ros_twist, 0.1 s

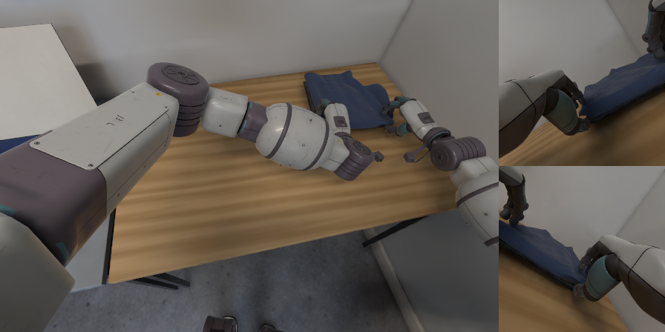R 817 -374 55, 58 16 -79, 75 26 61, 37, tips 21 30 153, 30 87 154, 6 87 154. L 766 -151 56, 59 17 -79, -77 -18 -61, 37, tips 21 -29 153, 30 -87 155, 6 -87 154. Base. Head 10 58. Camera 184 12 646, 52 9 -85, 17 -98 0

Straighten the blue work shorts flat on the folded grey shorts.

right_twist: {linear: {x: -0.027, y: -0.006, z: 0.025}, angular: {x: -0.03, y: 0.17, z: 0.00}}
right_gripper: {position: 0.037}
right_thumb: {thumb_x: 0.000, thumb_y: 0.000, thumb_z: 0.000}
right_index: {index_x: 0.000, index_y: 0.000, index_z: 0.000}
right_middle: {middle_x: 0.000, middle_y: 0.000, middle_z: 0.000}
left_twist: {linear: {x: -0.023, y: -0.014, z: 0.037}, angular: {x: -0.02, y: 0.08, z: 0.00}}
left_gripper: {position: 0.037}
left_thumb: {thumb_x: 0.000, thumb_y: 0.000, thumb_z: 0.000}
left_index: {index_x: 0.000, index_y: 0.000, index_z: 0.000}
left_middle: {middle_x: 0.000, middle_y: 0.000, middle_z: 0.000}
cmd_vel: {linear: {x: 0.000, y: 0.000}, angular: {z: 0.00}}
head: {pan: 0.00, tilt: 0.00}
